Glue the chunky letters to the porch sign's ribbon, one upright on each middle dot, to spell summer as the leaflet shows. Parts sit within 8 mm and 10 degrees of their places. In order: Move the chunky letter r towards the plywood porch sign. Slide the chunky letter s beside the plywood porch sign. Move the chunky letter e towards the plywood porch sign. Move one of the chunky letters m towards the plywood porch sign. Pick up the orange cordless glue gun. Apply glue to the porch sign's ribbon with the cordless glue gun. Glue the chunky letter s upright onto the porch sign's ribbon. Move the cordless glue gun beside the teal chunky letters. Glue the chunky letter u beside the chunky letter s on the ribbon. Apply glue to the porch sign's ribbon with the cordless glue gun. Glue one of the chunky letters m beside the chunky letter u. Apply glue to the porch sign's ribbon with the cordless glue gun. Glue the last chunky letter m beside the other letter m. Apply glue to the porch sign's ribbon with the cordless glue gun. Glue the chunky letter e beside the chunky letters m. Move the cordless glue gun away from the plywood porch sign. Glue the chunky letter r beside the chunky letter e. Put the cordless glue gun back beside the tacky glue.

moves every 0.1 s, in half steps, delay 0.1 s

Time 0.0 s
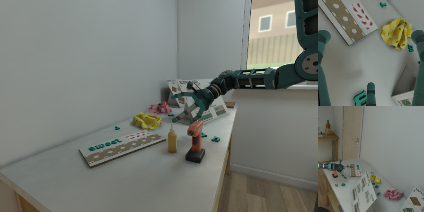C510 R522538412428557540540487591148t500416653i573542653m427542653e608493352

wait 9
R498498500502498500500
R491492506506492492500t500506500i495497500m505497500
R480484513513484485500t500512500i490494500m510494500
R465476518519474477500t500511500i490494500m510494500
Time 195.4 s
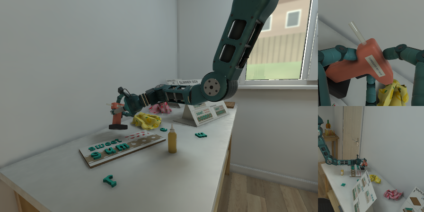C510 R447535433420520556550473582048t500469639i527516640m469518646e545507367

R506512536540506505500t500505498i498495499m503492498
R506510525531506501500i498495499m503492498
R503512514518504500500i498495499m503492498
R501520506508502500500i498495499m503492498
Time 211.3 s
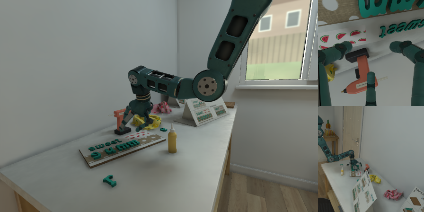C510 R462550415439573531421439491076t500453653i540523652m460523652e539506361

R497492531472548558500
R496492530468544558500
R498494527466540557500
R499496525466538559500
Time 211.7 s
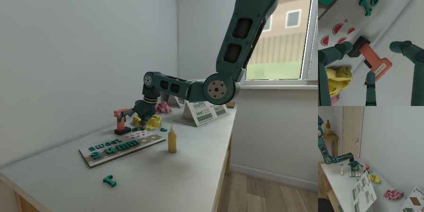C510 R461548421425552540456415529076t500453653i540523652m460523652e547508360

R499496523466534559500
R499498521464530559500
R498498519464528559500
R500502516466524559500
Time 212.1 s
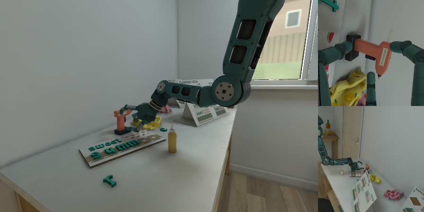C510 R460547426418532548498415553076t500453653i540523652m460523652e551509359

R497502515470520558500
R497500513473518553500
R496500511476516548500
R496500509479512544500
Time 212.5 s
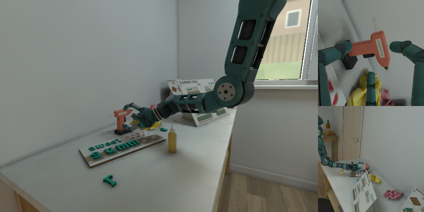C510 R460546429418510556538436567076t500453653i540523652m460523652e553510359

R497500507483510535500
R499498506487506523500
R498498502492502512500
hold
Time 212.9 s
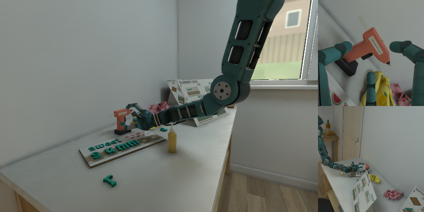C510 R460546431421499561555455570076t500453653i540523652m460523652e552509362

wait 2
R500500500
R498500500t500503499i498499499m502499499
R486500509500506500500i496498500m504498500
R469500519500512500500t500508499i490494499m510494499
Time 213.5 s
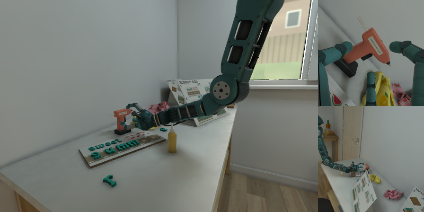C510 R459546432421499562556455570072t500456652i539522652m461522652e551509362

R457500526500512500500t500502500i497499500m503499500
R454500531500510500500t500499499i501501499m498501499
R460500532t500497500
R467500528
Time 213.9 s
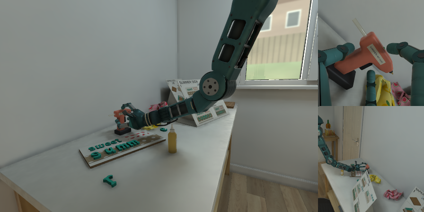C510 R451546437426498567560455566067t500457651i536521651m464521651e544506367

R478500519
R488500511
R495500505
hold
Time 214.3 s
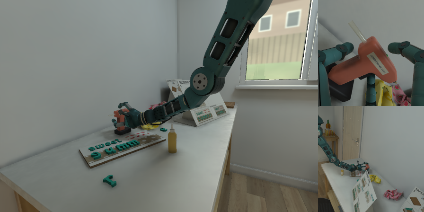C510 R447546441426498567560455566070t500456652i537521651m462522651e538503373

R500500500
hold
Rt500503496i498499496m503498496
Rt500505493i496498493m505497493
Ri496498493
Rt500504494i496498494m504498494
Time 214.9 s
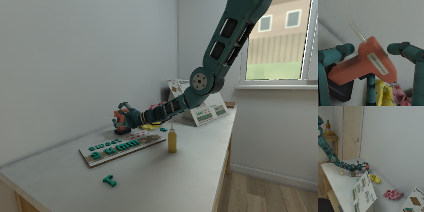C510 R447546441426498567560455566064t500460648i535520647m465520647e538503373

Rt500504494i496498493m499500501
Ri496498493
Rt500502497i500500501
Rt500502498
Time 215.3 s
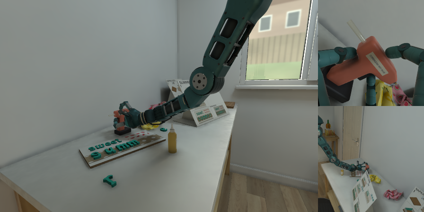C510 R446546441426498567560455566057t500465640i531518639m466520645e538502374

Rt500502497
Rt500502498
Rt500502499
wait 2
Rt500499504i495497499m505497499
Rt500502502i490494496m511494496
Rt500506500i487493495m514492495
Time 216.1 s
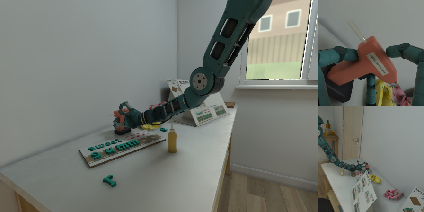C510 R447546441426498567560455566055t500468638i532518642m466519646e538503373

hold
Rm509495497
hold
hold
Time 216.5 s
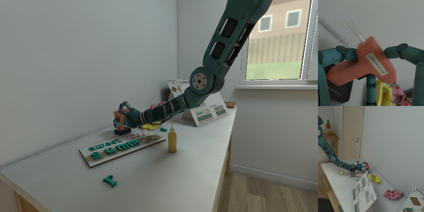C510 R446545441426498567560455566049t500469640i529517642m471516644e538502374

R500492500
R500480498
R500470498496500501500i491494496
R501464496492498502500t500507497i494495497
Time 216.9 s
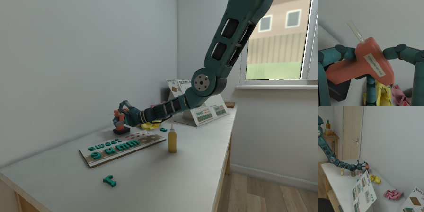C510 R446543441426500567560455566048t500468641i527516641m471516644e540504371

R501460494482496502500i494495498
R502462489474496502500i494495498m507495498
R503468485463496500500i494495497m506495498
R505478478454496498500i494495497m506495498
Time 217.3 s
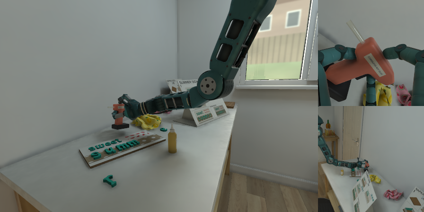C510 R447536439424508565559466573048t500468640i527516641m472516645e543506368

R506486474448498495500i494494497m506495497
R508496472443500492500i494494497m506495497
R509504469442502490500i495494498m506494498
R510510465440504489500i495494498m506494498
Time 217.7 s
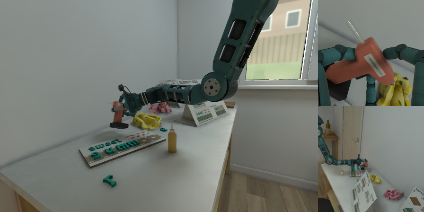C510 R448535432425539554557497582048t500468640i527516641m471516645e546507367

R515516458438508489500i495494498m506494498
R521520450435510492500i495494498m506494497
R531526440434514499500t500507497i495494498m506494497
R540530432433516505500i495494498m506494497
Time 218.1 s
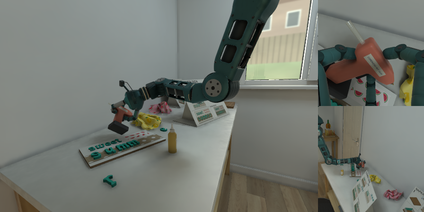C510 R453540421431563535564530571048t500468640i527516641m472516645e548508364

R545534428437516512500i495493498m506493497
R544534431444516515500i495493498m505493497
R537530445456512512500i495493498m505493497
R528524461467508509500i495493498m505493497
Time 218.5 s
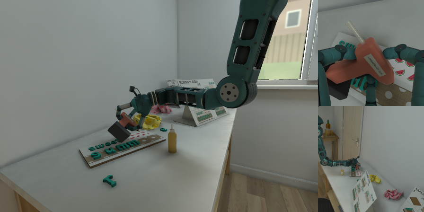C510 R461547407428568516566560546048t500468640i527516641m472516645e556511355

R514514480483504506500t500508496i496493498m505493497
Ri496493498m505493497
R500498500i496493498m505493497
Ri496493497m505493497
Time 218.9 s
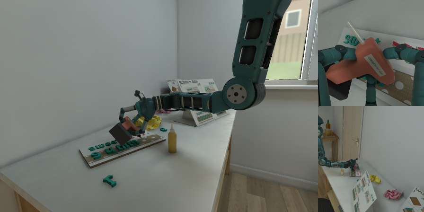C510 R463549404427567513565564540047t500468640i528516641m472516645e558511353

Ri496493497m504493497
Ri496493498m504493497
Ri496493498m504493497
R502498500498500500500i496492498m504493497
Ri496492498m504493497
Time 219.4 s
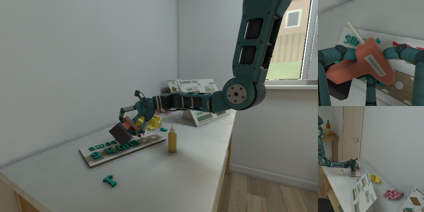C510 R463549404427567513565564540047t500469640i528516641m472516645e558511353

Ri496492498m504493497
R500498498i496492498m503493497
Rt500508496i496492498m503493497
Ri496492498m503493498
R500500498i496492498m503493498
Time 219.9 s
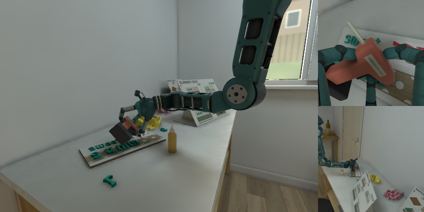C510 R463549404426567512565565540047t500469639i528516641m472516645e558511353

R499500496i496492498m503493498
Ri496492499m503493498
Ri496492499m503493498
R500498500i496492498m503493497
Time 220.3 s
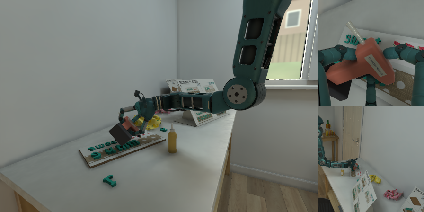C510 R463549404426567512565565540048t500469639i528516642m471516645e558511353

Ri496492498m503493498
Rt500513493i489487493m512487493
Rt500520488i479482486m522482486
Rt500521488i479482486m522482486
Ri478482486m519484488
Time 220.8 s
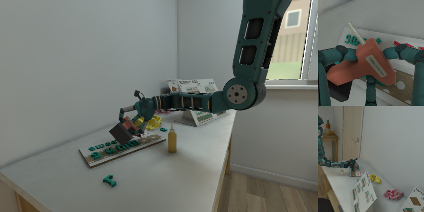C510 R463549404426567512565565540043t500470639i528516641m476514643e558511353

Ri478481486m516485489
Ri478481485m516486489
Rt500520487i478481485m516486489
Ri478481486m516486490
Ri478480486m516486490
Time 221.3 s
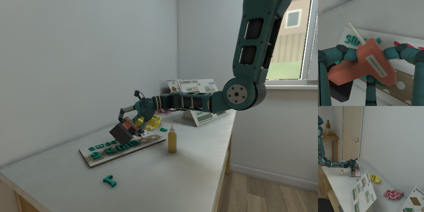C510 R463549404426567512565565540043t500470639i528516641m476514643e558511353

Rt500515491i483483490m510489494
R500496500t500512493i487485493m505492497
Rt500510494i491486495m502493498
R500496500t500509495i493488496m500494499
R502492500t500507496i494490497m500494499
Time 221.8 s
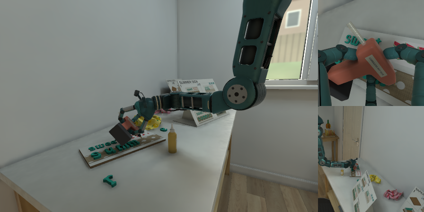C510 R463549404426567512565565540045t500470640i528516641m474515644e558511353

R502482500t500507496i495491497m500494498
R497474507505498497500t500506496i496492498m501493498
R488466519517496494500t500506497i497493498m501493498
R475466536533490491500i497493498m502493498
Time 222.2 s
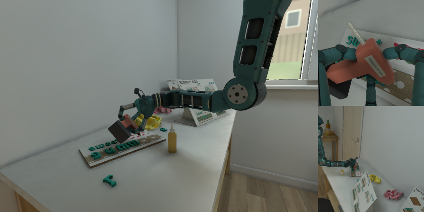C510 R463546404427567513566563541048t500469640i527516641m471517645e558511353

R465472553548486487500t500505497i497494498m502493498
R461478564559482489500i498494499m502493498
R462480568564482494500i498494499m502493498
R469480564566484500500i498494499m502493498
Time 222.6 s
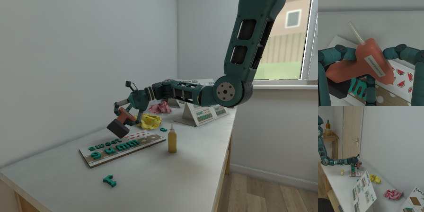C510 R456540415430566528565541565048t500468639i527516641m470517645e552509360

R477480554565486506500i498495499m502493498
R484484547564488510500i498495499m502493498
R487486544564490512500i498495499m502493498
R489492541561494509500i498495499m502493498
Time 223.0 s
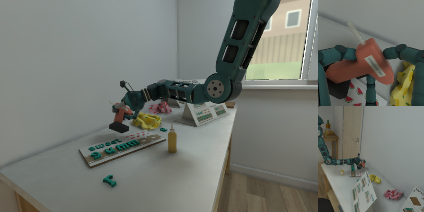C510 R450536429424541550555502583049t500468639i527516641m470517645e547507365

R491498541559496507500i498495499m503493498
R494506536557498506500i498495499m503492498
R495512532554502502500i498495499m503492498
R495512524543502500500i498495499m503492498
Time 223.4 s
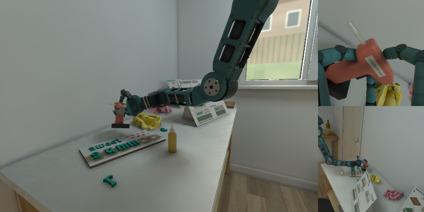C510 R448536437421514560554470578049t500469639i527516641m470517645e545506368

R498510517533502499500i498495499m503492498
R501512512520502499500t500505498i498495499m503492498
R499520504i498495499m503492498
R500528500502500500500i498495499m503492498
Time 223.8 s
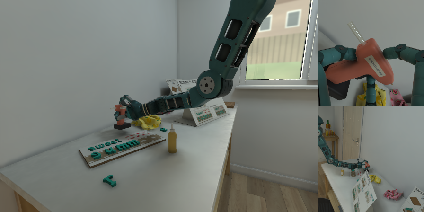C510 R448538441422501563555454569049t500469639i527516641m470517645e542505371

R500528500i498495499m503492498
R500522500i498495499m503492498
R500518500i499495499m503492498
R500510500t500506498i499495499m503492498
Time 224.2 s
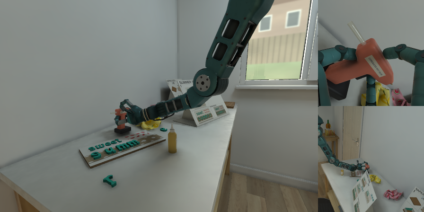C510 R448544441422501563555454569049t500468639i527516642m470517645e540503373

Ri498495499m503492498
Ri498495499m503492498
Rt500505498i498495498m503492498
Ri498495498m503492498
Rt500503499i499497499m501496499
Rt500501500i500500501m499500500
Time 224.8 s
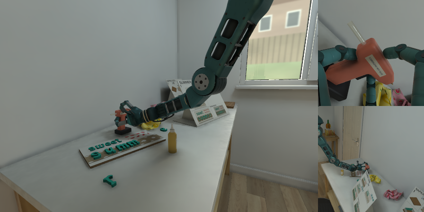C510 R448544441422501563555454569049t500469639i528516642m470517645e540503374

Rt500499502i501500502m499501502
Rt500499502i501501503m499501503
R500502500t500498504i502501504m499501504
Ri502501504m498501504
Rt500493510i506503507m495503504
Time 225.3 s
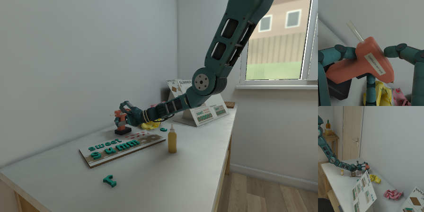C510 R448545441422501563555454569054t500466642i530517645m468519648e540503374

R500498500t500491510i506504506
Rt500492507i505503504
Rt500496501i503502501
R502500498m499501500
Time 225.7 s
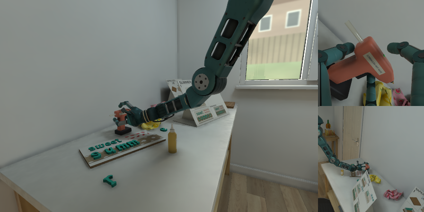C510 R448545441422501563555454569069t500456653i537521652m463521652e540503374

R505500497
R510500491
R516498488
R523498483
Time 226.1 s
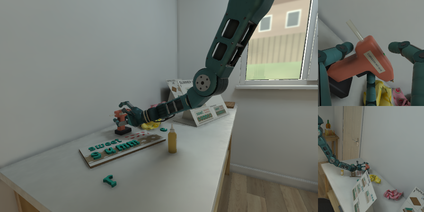C510 R449545440422501563555454569071t500456652i538522652m462522652e542505371

R530500477
R535496472
R538492469
R533490474
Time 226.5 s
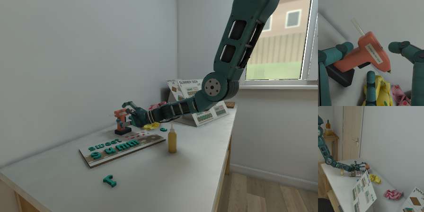C510 R454544435422501562555454569071t500456652i538522652m462522652e548507366

hold
R503498497
hold
hold
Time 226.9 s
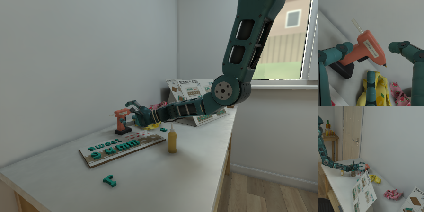C510 R459543432422501563555454569071t500456652i538522652m462522652e552509361

hold
R507502503492502500500t500503496i498499496m502499496
R513504505481502498500t500507491i493496489m507496489
R525506509470504496500t500511487i490494485m510494485
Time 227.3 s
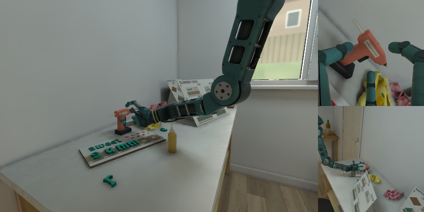C510 R460544432423503563556456571067t500458650i536521650m464521650e553509360

R531508511460506495500t500509493i499499500m501499500
R538510514451510493500t500503499i497498500m503498500
R543510517445512492500t500498501i498499496m502499496
R547510516442516490500t500498498i498499493m502499493
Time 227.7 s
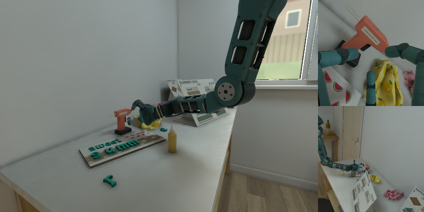C510 R467546435426526562558477578051t500467642i530517644m470517644e555510360

R549508516444520490500t500501495i499499494m501500494
R553508515444526490500t500502497i501500500m499501500
R555510514444528490500t500503499i497498499m503498499
R558512513444532490500t500502499i499500500m501500500
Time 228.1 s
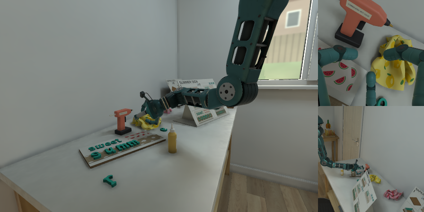C510 R476548437437552557567501574048t500467638i528516637m472516637e556510360

R561514515444536490500t500500501i498499498m502499498
R556518514445536484500t500500499i501500499m499500499
R551522515446534479500
R544526515447532473500
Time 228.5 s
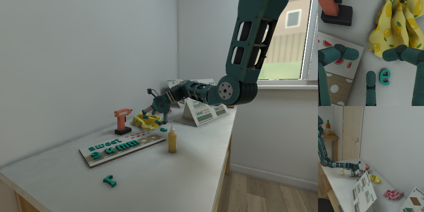C510 R489552440454577544584520551045t500468638i526515636m474515636e557509363

R540530514447532467500t500500499
R536530512451530464500
R533528509455528465500
R526522506464524469500
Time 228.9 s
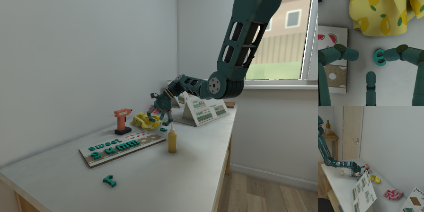C510 R500559442485598515597512520046t500468636i527516636m473516636e551504378

R520514506474518475500
R511508502487510487500
hold
hold
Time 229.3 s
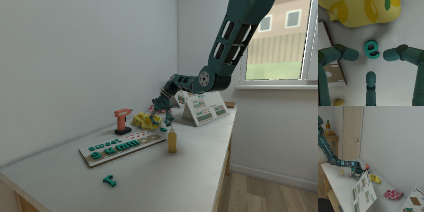C510 R504562443500600500600500508046t500468636i527516636m473516636e548501384

hold
R499514504500492500500
R497528507500488500500
R497532507500490500500
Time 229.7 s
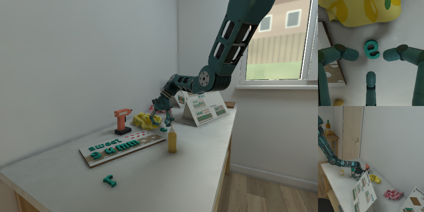C510 R503564443500600500599500512046t500468636i527516636m473516636e547500385

R498528502
R500522500
R502518498
R500510500
